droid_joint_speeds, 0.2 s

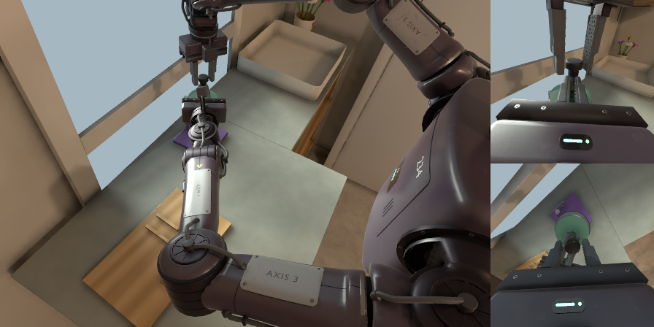R joints 118 8 -143 52 -69 51 -17, 646 -197 242, -1 0 -100, -53 -85 1, 38. L joints 71 13 -99 73 15 -4 -104, 644 -195 205, 56 -83 -9, -83 -56 0, 7. Torso joints 786. Base. Camera 269 407 757, 21 -60 -77, -88 -46 12

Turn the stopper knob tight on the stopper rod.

[0.02, -0.01, -0.06, 0.03, 0.09, 0.04, -0.25, 0.66, 0.00, 0.00, 0.00, 0.00, 0.00, 0.00, 0.00, 1.00, 0.000, 0.000, 0.000, 0.00]
